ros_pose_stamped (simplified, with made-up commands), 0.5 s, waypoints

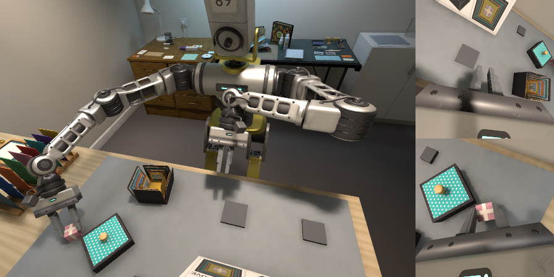R 641 -395 49, 46 38 -80, 64 -77 0, 35. L 398 27 154, 62 -4 -78, 16 -97 17, 14. Base. Camera 771 114 634, -70 -24 -68, -26 96 -7
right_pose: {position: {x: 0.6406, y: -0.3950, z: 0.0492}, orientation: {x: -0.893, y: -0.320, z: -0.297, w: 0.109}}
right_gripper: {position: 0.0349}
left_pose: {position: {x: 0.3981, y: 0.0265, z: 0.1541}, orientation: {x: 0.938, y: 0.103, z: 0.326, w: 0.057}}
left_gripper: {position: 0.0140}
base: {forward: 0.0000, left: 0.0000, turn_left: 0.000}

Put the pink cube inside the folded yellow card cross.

right_pose: {position: {x: 0.6163, y: -0.3729, z: 0.1088}, orientation: {x: -0.910, y: -0.268, z: -0.304, w: 0.091}}
right_gripper: {position: 0.0252}
left_pose: {position: {x: 0.3979, y: 0.0266, z: 0.1542}, orientation: {x: 0.938, y: 0.103, z: 0.326, w: 0.057}}
base: {forward: -0.0002, left: 0.0000, turn_left: 0.000}
